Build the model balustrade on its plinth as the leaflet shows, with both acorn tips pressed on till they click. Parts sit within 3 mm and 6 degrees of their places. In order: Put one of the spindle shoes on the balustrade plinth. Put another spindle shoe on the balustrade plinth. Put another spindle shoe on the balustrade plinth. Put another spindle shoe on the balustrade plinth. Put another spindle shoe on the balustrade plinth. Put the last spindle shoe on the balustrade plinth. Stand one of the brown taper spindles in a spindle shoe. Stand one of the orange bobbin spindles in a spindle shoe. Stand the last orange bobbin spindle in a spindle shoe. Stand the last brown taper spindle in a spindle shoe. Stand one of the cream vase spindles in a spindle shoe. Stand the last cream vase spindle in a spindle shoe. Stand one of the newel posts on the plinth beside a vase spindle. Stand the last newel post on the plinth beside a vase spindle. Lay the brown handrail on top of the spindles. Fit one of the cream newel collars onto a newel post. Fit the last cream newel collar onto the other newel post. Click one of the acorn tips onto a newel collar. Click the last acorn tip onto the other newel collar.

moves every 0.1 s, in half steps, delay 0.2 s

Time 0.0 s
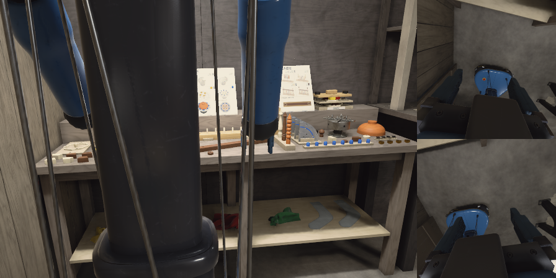C516 R544593514500600500599500510094e532544436 L408567517500600500599500510094e414534441

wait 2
B502500500
B504500500
B506500500
B508500500
B510500500
B512501499
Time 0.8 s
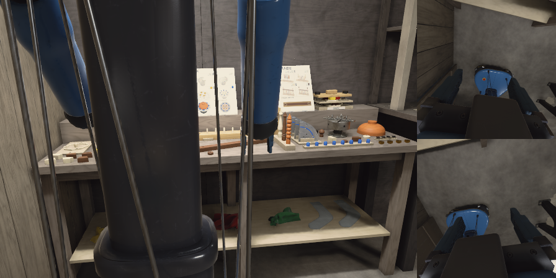C516 R544593516500600500599500510094e532544437 L408567518500600500599500510094e414534443

R500500500 L500500500 B513501499
B515500500
B517500500
B519501500
B520501499
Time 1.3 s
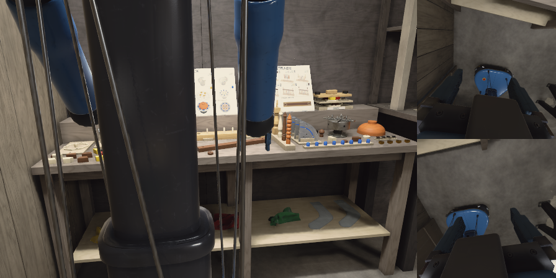C516 R543593523500600500599500510094e531544444 L407567526500600500599500510094e413534449

B522500499
B524500500
B525501500
B526501499
B527501499
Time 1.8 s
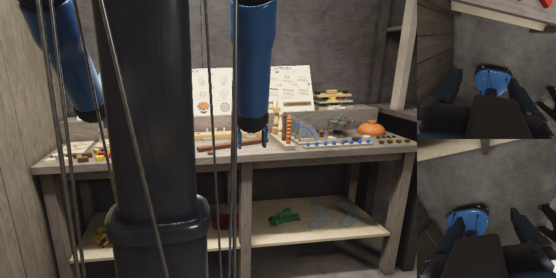C516 R542593535500600500599500510094e529544456 L406567538500600500599500510094e412534461

B529501500
B530501499
B531501499
B531501499
B532501500
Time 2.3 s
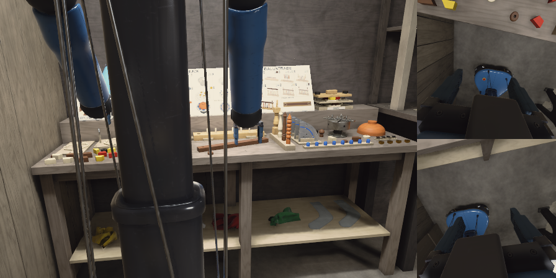C516 R540593550500600500600500510094e527544471 L404567554500600500600500510094e410534476

B533500499
B534501499
B534501499
B535501500
B535501499
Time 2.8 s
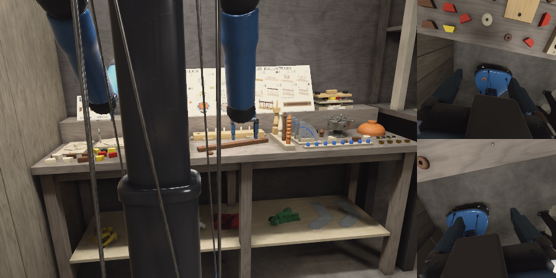C516 R539593568500600500600500509094e525544488 L402567572500600500600500509094e408534495

B535501499
B535501499
B535501500
B535501499
B534501499
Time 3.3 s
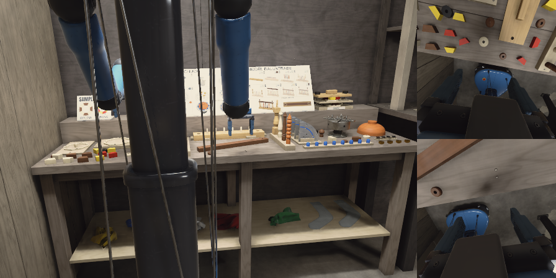C516 R537593588500600500600500509094e523544507 L400567592500600500600500509094e406534514

B534501499
B534501500
B534501499
B532501499
B531500499
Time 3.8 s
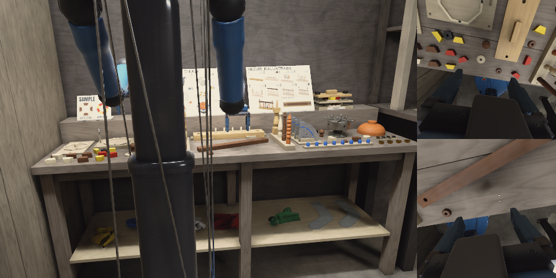C516 R535593606500600500600500509094e521544526 L398567610500600500600500509094e403534533

B531500500
B530501499
B529501499
B527501499
B526501500
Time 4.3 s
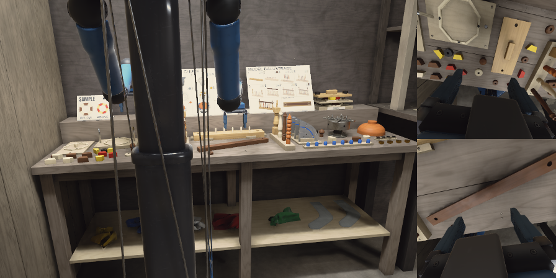C516 R534593623500600500600500509094e519544543 L397567628500600500600500509094e402534550

B525501500
B524500500
B522500499
B520501499
B518501500
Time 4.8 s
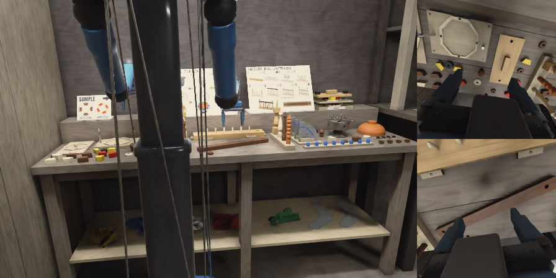C516 R532593637500600500600500508094e518544557 L396567642500600500600500508094e400534565

B517500500
B516500500
B513501499
B511501499
B510500500
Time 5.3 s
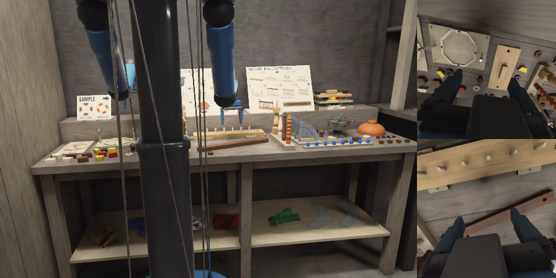C516 R531593646500600500600500508094e517544567 L395567651500600500600500508094e399534575

B508500500
B506500500
B504500500
hold
hold
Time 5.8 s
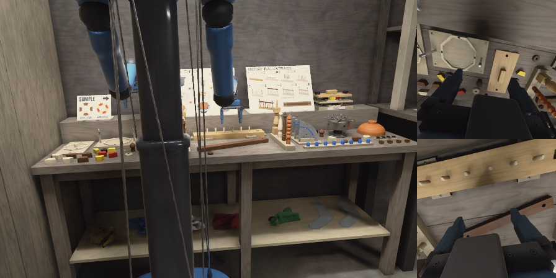C516 R531593651500600500600500508094e516544572 L395567656500600500600500508094e399534580

hold
R492504484500500500460
R481510467500500500460
R467520445500500500460
R458524427
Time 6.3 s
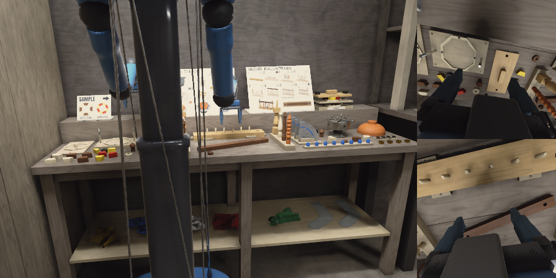C516 R530594648500600500600500508094e516544571 L395567656500600500600500508094e399534580

R452528414500500500460
R450530411500500500473
R450530411
R450530411
R451532413
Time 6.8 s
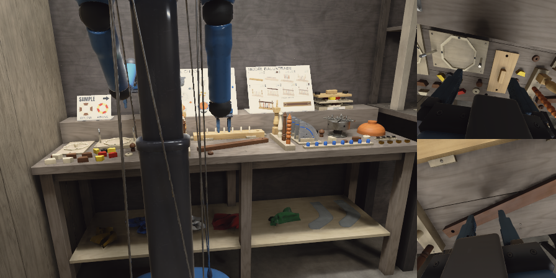C516 R517601627501600500600499508047e511551551 L395567656500600500600500508094e399534580

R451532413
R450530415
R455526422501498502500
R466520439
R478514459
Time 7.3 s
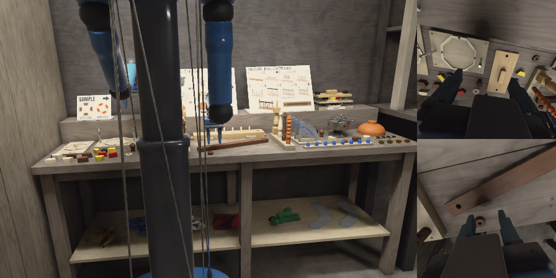C516 R504609603501600500600499508047e510552526 L395567656500600500600500508094e399534580

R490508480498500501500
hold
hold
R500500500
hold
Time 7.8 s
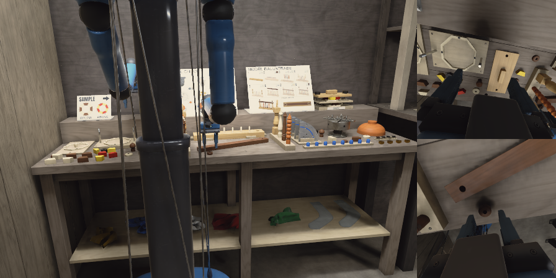C516 R500612596500600500600500509047e512551517 L395567656500600500600500508094e399534580

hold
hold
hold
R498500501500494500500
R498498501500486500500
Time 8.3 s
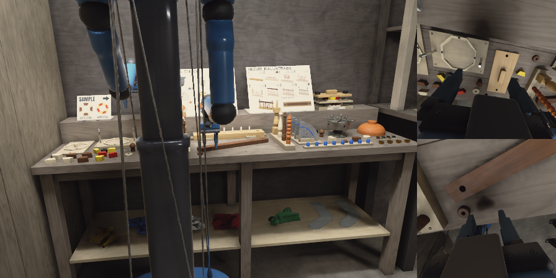C516 R500612596500600500600500509047e512551517 L395567656500600500600500508094e399534580

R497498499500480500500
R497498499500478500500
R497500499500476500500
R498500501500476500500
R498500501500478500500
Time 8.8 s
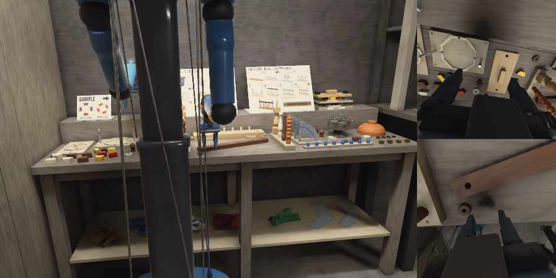C516 R499612596500600500597500525047e512551517 L395567656500600500600500508094e399534580

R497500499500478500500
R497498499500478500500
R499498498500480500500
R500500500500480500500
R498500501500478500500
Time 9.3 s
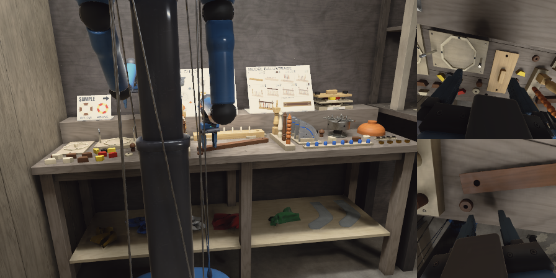C516 R498612596500600500589500545047e512551517 L395567656500600500600500508094e399534580

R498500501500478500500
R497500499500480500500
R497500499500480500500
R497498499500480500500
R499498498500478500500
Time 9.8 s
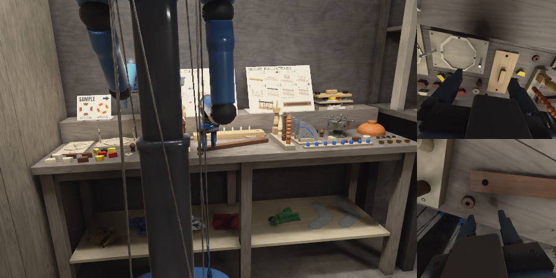C516 R498612596500600500579500562047e512551517 L395567656500600500600500508094e399534580

R500500500500478500500
R498500501500480500500
R498500501500480500500
R497500499500478500500
R497500499500478500500
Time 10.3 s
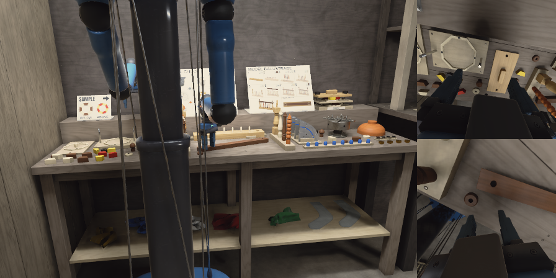C516 R497612596500600500565500576047e512551518 L395567656500600500600500508094e399534580

R498500501500478500500
R500500500500478500500
R499500498500478500500
R497500499500476500500
R498500501500474500500
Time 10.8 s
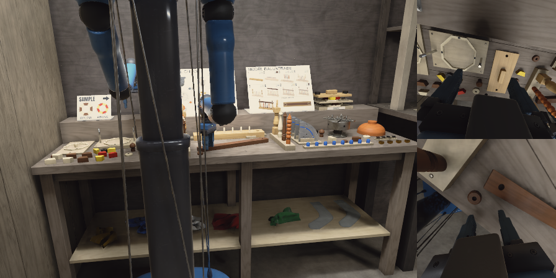C516 R497612596500600500547500588047e512551518 L395567656500600500600500508094e399534580

R498500501500474500500
R497500499500476500500
R497500499500478500500
R497500499500482500500
R498500501500488500500
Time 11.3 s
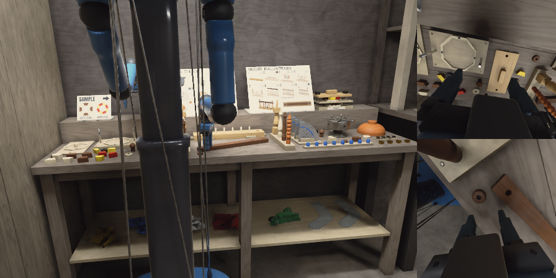C516 R496612596500600500525500597047e512551518 L395567656500600500600500508094e399534580

R500500500500494500500
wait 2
R500498500
hold
R497498499502506499500
R496498500503514501500
